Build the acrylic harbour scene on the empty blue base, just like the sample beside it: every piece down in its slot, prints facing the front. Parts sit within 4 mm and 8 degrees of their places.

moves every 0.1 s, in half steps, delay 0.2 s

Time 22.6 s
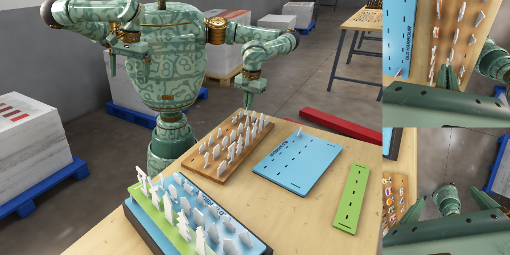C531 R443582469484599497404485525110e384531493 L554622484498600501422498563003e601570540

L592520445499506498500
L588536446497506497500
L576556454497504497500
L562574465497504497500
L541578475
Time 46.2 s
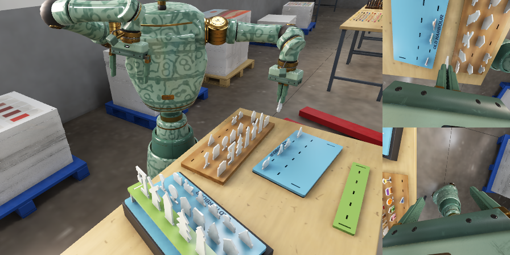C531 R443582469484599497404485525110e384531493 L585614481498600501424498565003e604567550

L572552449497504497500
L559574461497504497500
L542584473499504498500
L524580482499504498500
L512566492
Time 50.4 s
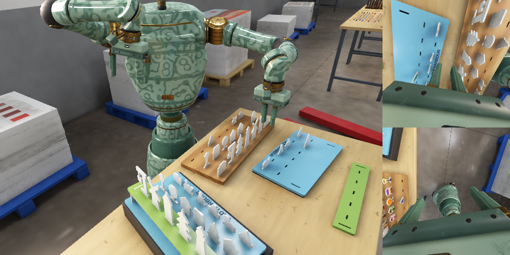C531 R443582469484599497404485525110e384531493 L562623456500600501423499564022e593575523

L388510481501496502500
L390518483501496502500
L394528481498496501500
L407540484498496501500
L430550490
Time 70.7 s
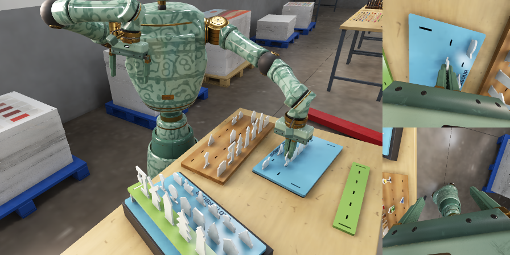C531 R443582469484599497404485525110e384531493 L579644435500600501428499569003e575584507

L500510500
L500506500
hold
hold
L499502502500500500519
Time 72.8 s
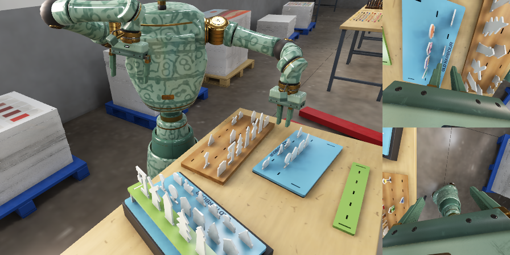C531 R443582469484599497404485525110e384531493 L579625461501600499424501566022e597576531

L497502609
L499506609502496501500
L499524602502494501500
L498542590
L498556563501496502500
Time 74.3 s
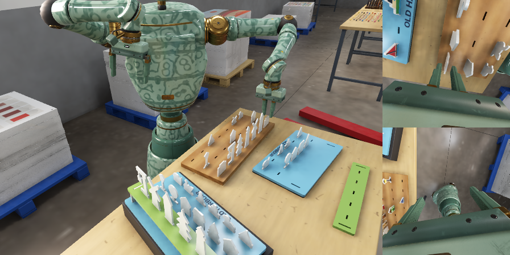C531 R443582469484599497404485525110e384531493 L578642504499600500419499559022e606560567

L498514501500500500478
L500502500
hold
hold
hold
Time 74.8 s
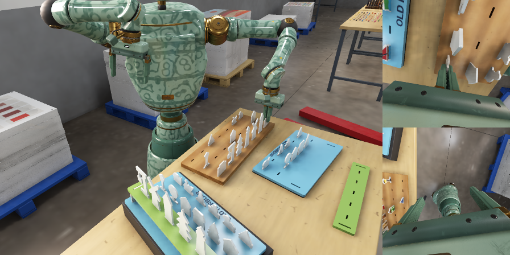C531 R443582469484599497404485525110e384531493 L578648505499600500419499559003e606563564

L498486501
L502474501500498500500
L519470509500488500500
L541474517500476500500
L559482524500458500500
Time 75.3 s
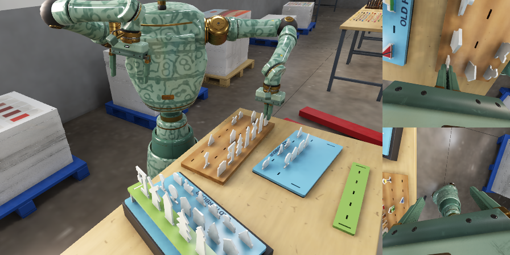C531 R443582469484599497404485525110e384531493 L578644505499600500418499558003e606562565

L573490526500442500500e496472541
L578494529500428500500
L578496529500422500500
L578498531502418499500
L578500529499418498500
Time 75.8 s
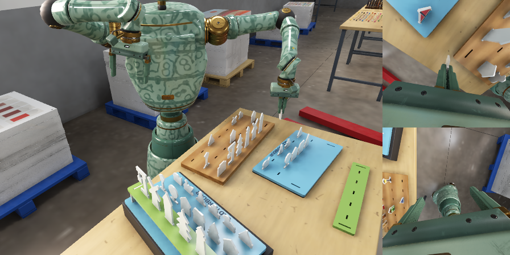C531 R443582469484599497404485525110e384531493 L596641511499600500401499510003e605554575

L578502529499422498500
L576504530500428500500
L568506526500442500500
L556508519499458498500
L536512514501474498500
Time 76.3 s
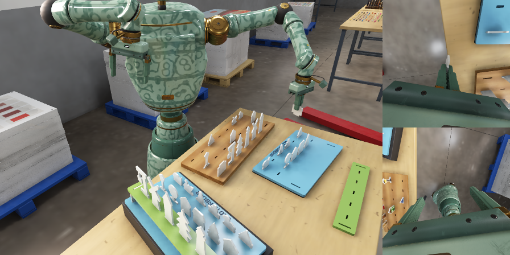C531 R443582469484599497404485525110e384531493 L617642519499600500419499442003e604549579

L519512509500486500500
L509508503500494500500
hold
hold
L499498502
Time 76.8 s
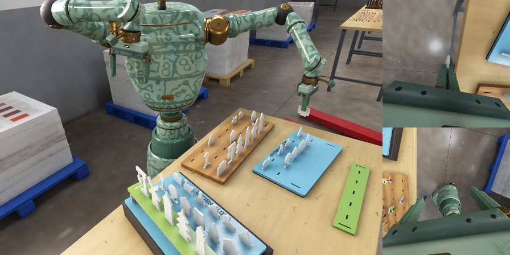C531 R443582469484599497404485525110e384531493 L624645521499600501430500428003e604549578

hold
B503499499
B509497499
B515495500
B519494500
B523492500
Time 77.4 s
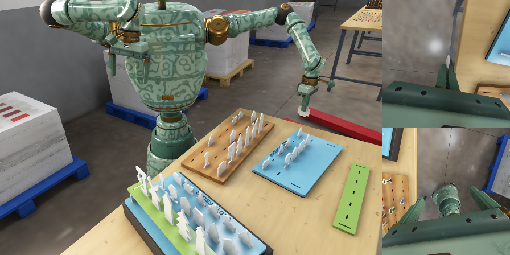C531 R443582468484599497405485526110e383531491 L624645520499600500430500428003e603549576

B525491501
B524492501
B523493500
B520493500
B514495500
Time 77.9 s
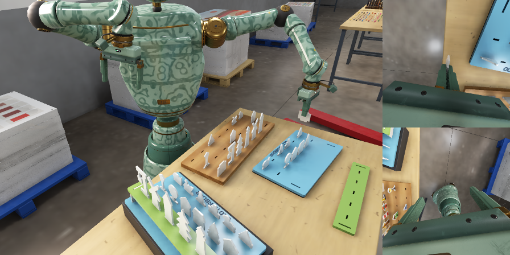C531 R439582455484599497404485525110e380531479 L620645507499600501430500428003e600549564

B508497500
B504499500
B504501500
B508503500
B513505500
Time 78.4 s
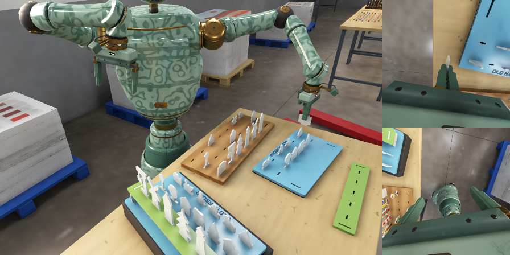C531 R437582449484599497404485525110e378531472 L618645501499600501430500428003e598549558

B517506500
B520507500
B523508500
B526509500
B528509500
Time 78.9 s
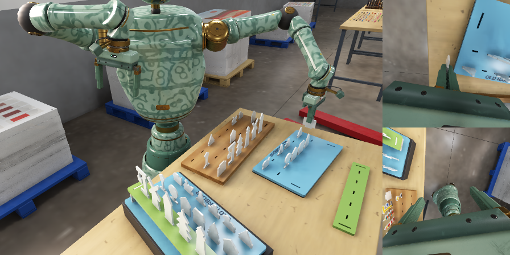C531 R440582441484599497404485525110e381531465 L621645493499600501430500428003e601549550

B528510500
B528510500
B527509500
B526509500
B524508500
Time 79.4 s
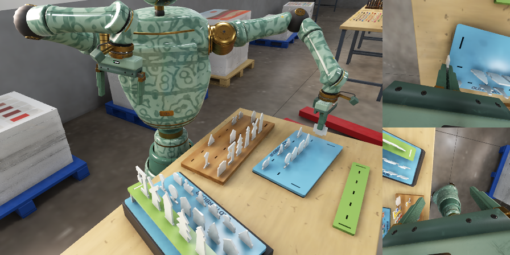C531 R446582427484599497404485525110e386531451 L627645479499600501430500428003e606549536

B520507500
B516506500
B512504500
B508502500
hold
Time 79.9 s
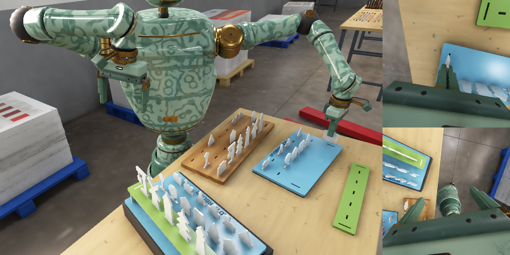C531 R450582415484599497404485525110e391531439 L631645467499600501430500428003e611549524

hold
hold
hold
hold
L500496500
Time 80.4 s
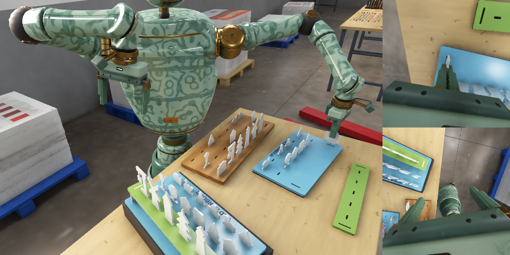C531 R451582413484599497404485525110e391531437 L632645465499600500430500428003e611549522

L502494499
L502502499
L500514500
L500512500
hold
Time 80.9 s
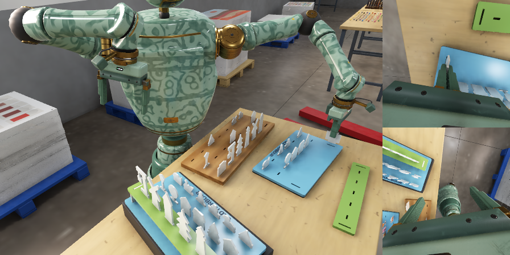C531 R451582413484599497404485525110e391531437 L632644465499600500430500428003e611549522

hold
hold
L498502501500498500500
L498506501
L501508502
L501510502
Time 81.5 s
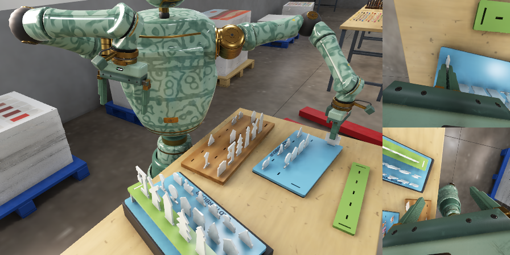C531 R451582413484599497404485525110e391531437 L632646465499600501431500428003e612550521

L500510500
L500510500
L500508500
hold
hold
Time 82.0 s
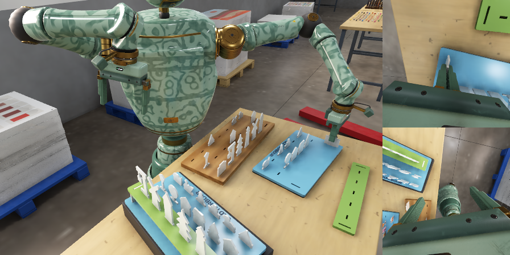C531 R451582413484599497404485525110e391531437 L632649465499600501431500428003e612551520

hold
L500500500
hold
hold
hold
L500500500500500500519
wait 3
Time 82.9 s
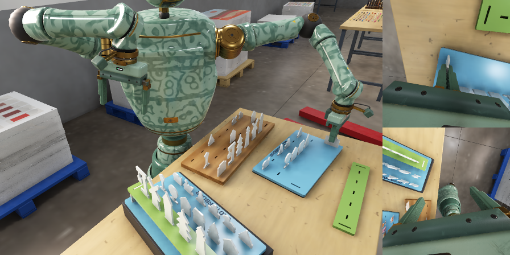C531 R451582413484599497404485525110e391531437 L632649465499600501431500428011e612552520

L501496502
L499484502
L496466501
L489448497498504501500
L477436492498510501500
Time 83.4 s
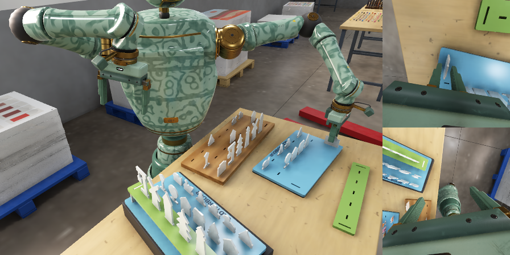C531 R451582413484599497404485525110e391531437 L632647465499600501431500428022e612551520

L453432483500518500500
L430436475500524500500
L414450471500528500500
L405464468501530502500e502504493
L402476467501534502500e507516481
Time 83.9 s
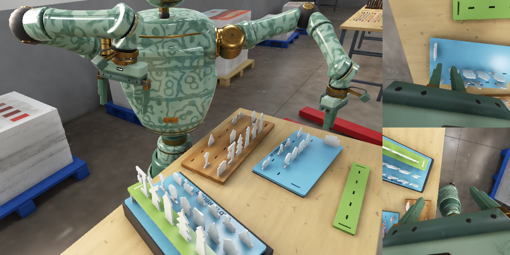C531 R451582413484599497404485525110e391531437 L620631461500600500421500439022e610544525

L399482463501536502500e511524474
L399486463501538502500
L400490465500538500500
L398496466500540500500
L398498466501540502500
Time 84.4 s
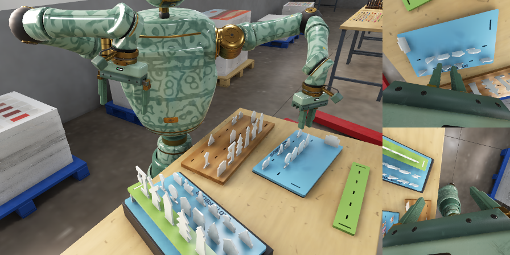C531 R451582413484599497404485525110e391531437 L594625452500600500405500468022e611548520

L399498463501540502500
L400498465501540502500
L398500466500540500500
L398500466500540500500e469580397
L400500465500540500500
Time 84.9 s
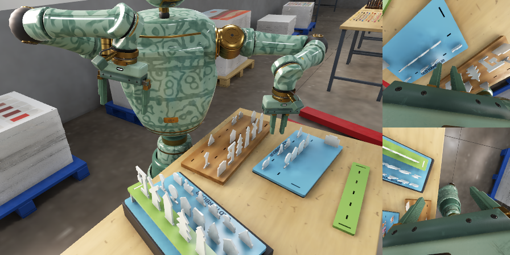C531 R451582413484599497404485525110e391531437 L566624442499600501400499505022e613567501

L400500465500538500500
L398506466501534502500
L400512465501532502500
L405524468498530501500
L414538471498528501500e428552442
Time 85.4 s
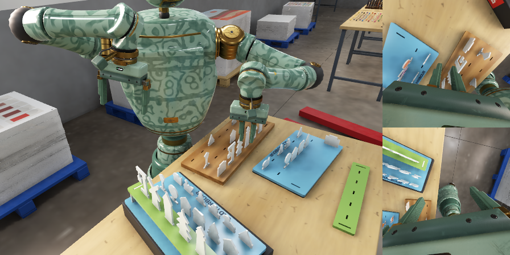C531 R451582413484599497404485525110e391531437 L539625433499600501408499539022e601584473

L435552480500522500500e441560470
L459558487501514502500
L482550495499508502500
L496536499498504501500
L502520501
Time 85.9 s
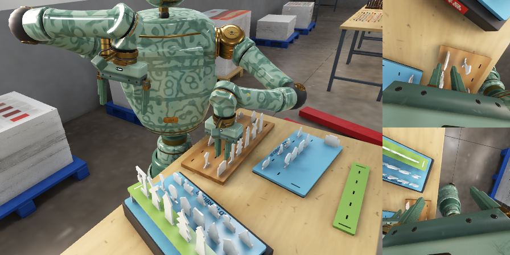C531 R451582413484599497404485525110e391531437 L521637426499600502418499558022e584597459

hold
hold
hold
hold
hold
L502500501
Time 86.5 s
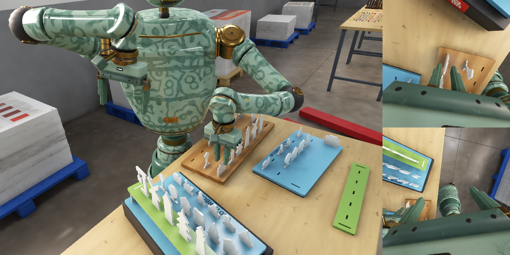C531 R451582413484599497404485525110e391531437 L521641426499600501419499558022e583601461

hold
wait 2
L499524504500502500500
L502544506
L501534504
L501514502498500501478
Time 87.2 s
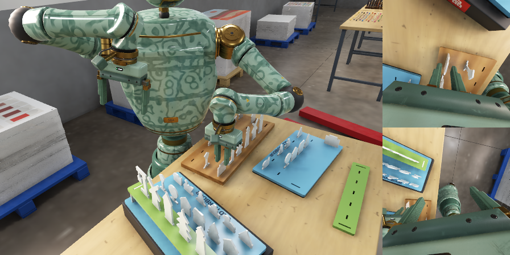C531 R451582413484599497404485525110e391531437 L521643427499600501419499559022e583602462

hold
L498500501500500500500
L500500500
L501498502
L501484502e501496496
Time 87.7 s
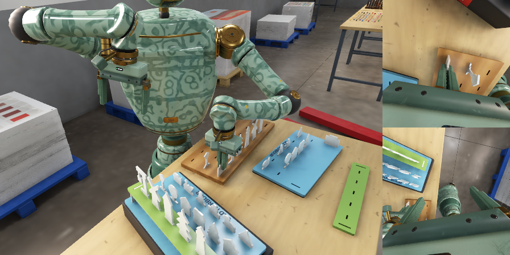C531 R451582413484599497404485525110e391531437 L522648427499600500419499559003e583606464

L504470499500498500500
L527468492500486500500
L556474485500472500500
L579482478500454500500
L593492474500438500500e546474536
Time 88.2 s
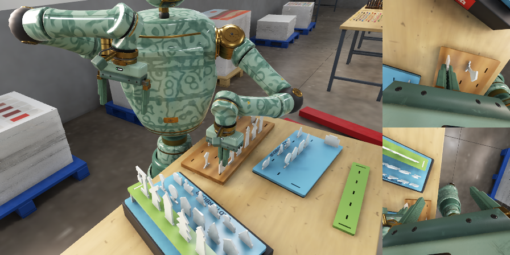C531 R451582413484599497404485525110e391531437 L524643426499600500417499555003e585603464

L598496473500426500500e541478540
L598498473500418500500
L598500473499416498500
L598500473499416498500
L598500473500422500500
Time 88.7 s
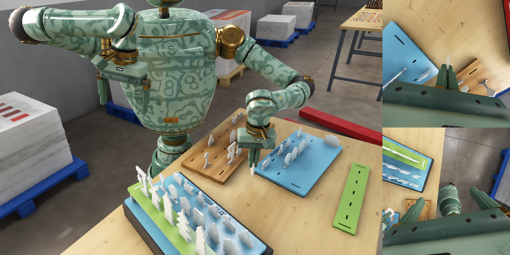C531 R451582413484599497404485525110e391531437 L548641419499600501400499499003e597595473

L596502473498430501500
L585508477498444499500
L568512482499460498500
L541518490499478498500
L517520495e497514503
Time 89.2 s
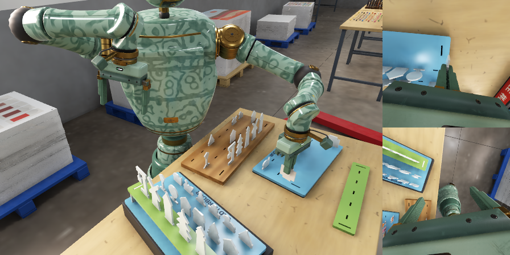C531 R451582413484599497404485525110e391531437 L574642412499600500424499435003e602589479

L504514499
L499504502500500500500
hold
hold
L500500500
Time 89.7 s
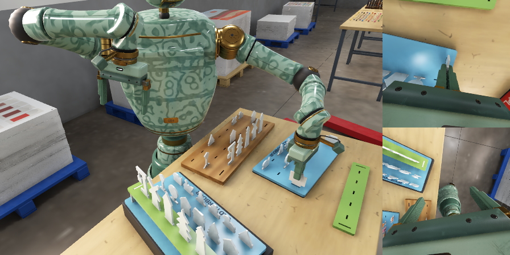C531 R451582413484599497404485525110e391531437 L580646410499600500431500428003e602591479

hold
L498500501
L499504502
L499508502
L501508502
L501510502
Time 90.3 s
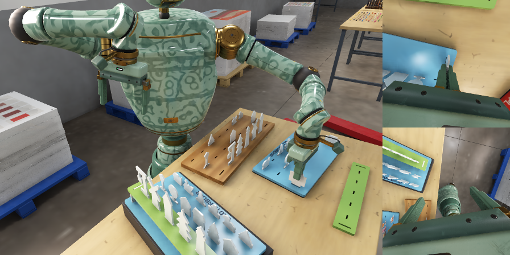C531 R451582413484599497404485525110e391531437 L579646410499600500431500428003e602591479

L498510501
L498512501
hold
L501502502
hold
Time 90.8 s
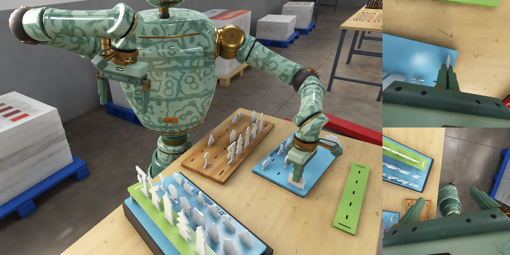C531 R451582413484599497404485525110e391531437 L579649411499600500431500428003e602592480

hold
L500502500502500499519
hold
L500500500500500500500
L501498502
